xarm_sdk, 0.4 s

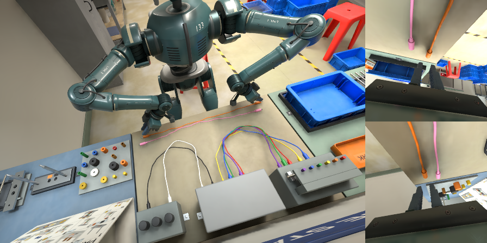R 301 -305 857, 3 -68 -73, 100 4 0, 19. L 300 302 853, 2 69 -72, -100 1 -1, 19. Base. Camera 781 -130 1538, -57 3 -82, 25 96 -14
right.set_servo_cartesian([301.0, -304.8, 856.8, -179.8, 43.2, 92.7])
right.set_gripper_position(147)
left.set_servo_cartesian([300.3, 301.7, 853.4, -179.1, 43.9, -90.3])
left.set_gripper_position(148)
base.move(0.0, 0.0, 0.0)

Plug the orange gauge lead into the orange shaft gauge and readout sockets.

right.set_servo_cartesian([303.9, -305.1, 828.9, -179.1, 43.1, 90.5])
left.set_servo_cartesian([299.2, 301.7, 828.9, -179.1, 44.4, -88.7])
base.move(0.1, 0.0, 0.0)
